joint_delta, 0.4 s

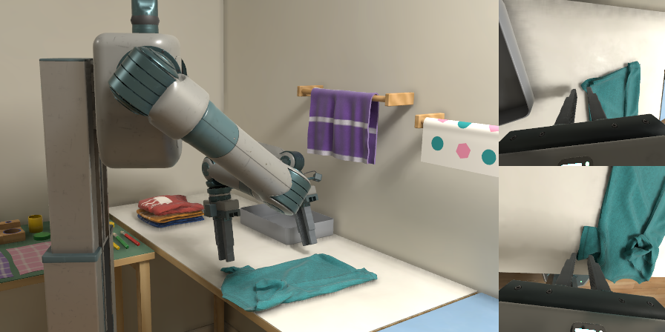R joints 51 -18 -108 98 53 -103 92, 247 185 51, 10 -16 -98, 49 -85 19, 29. L joints 22 57 -46 108 64 -61 66, 513 313 48, 20 -34 -92, 45 -80 39, 25. Torso joints 818. Base. Camera 193 -1339 631, 8 98 -20, 100 -8 1

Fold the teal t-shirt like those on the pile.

R499497487482501515496500 L490493499482498521485500 T501 B500500500
